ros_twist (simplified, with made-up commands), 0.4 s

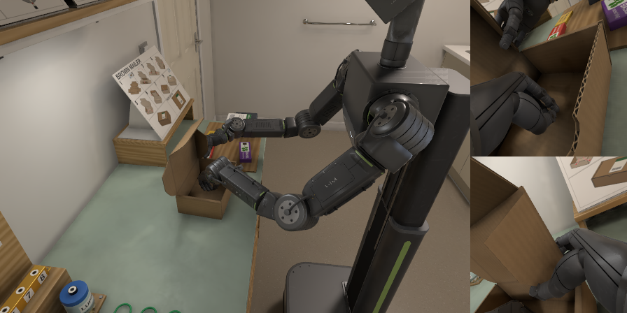R 617 -96 967, 19 93 -31, 98 -19 3, 46, tips 13 4 104, 18 63 106, 3 62 105, -10 63 102, -24 63 92. L 547 -36 863, -4 -15 -99, -67 74 -8, 0, tips 11 -33 100, 19 -39 104, 3 -38 102, -10 -40 100, -23 -44 92. Base. Camera 346 826 1599, 11 -82 -56, -99 -13 -1

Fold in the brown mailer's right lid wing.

right_twist: {linear: {x: 0.010, y: 0.029, z: -0.001}, angular: {x: 0.00, y: 0.00, z: 0.00}}
right_gripper: {position: 0.029}
right_thumb: {thumb_x: 0.001, thumb_y: 0.036, thumb_z: -0.002}
right_index: {index_x: 0.000, index_y: -0.011, index_z: -0.003}
right_middle: {middle_x: 0.000, middle_y: 0.001, middle_z: -0.002}
right_ring: {ring_x: 0.000, ring_y: -0.008, ring_z: 0.000}
right_little: {little_x: 0.000, little_y: -0.004, little_z: 0.000}
left_twist: {linear: {x: 0.000, y: 0.000, z: 0.000}, angular: {x: 0.00, y: 0.00, z: 0.00}}
left_gripper: {position: 0.000}
left_thumb: {thumb_x: 0.000, thumb_y: 0.000, thumb_z: 0.000}
left_index: {index_x: 0.000, index_y: 0.000, index_z: 0.000}
left_middle: {middle_x: 0.000, middle_y: 0.000, middle_z: 0.000}
left_ring: {ring_x: 0.000, ring_y: 0.000, ring_z: 0.000}
left_little: {little_x: 0.000, little_y: 0.000, little_z: 0.000}
cmd_vel: {linear: {x: 0.000, y: 0.000}, angular: {z: 0.000}}
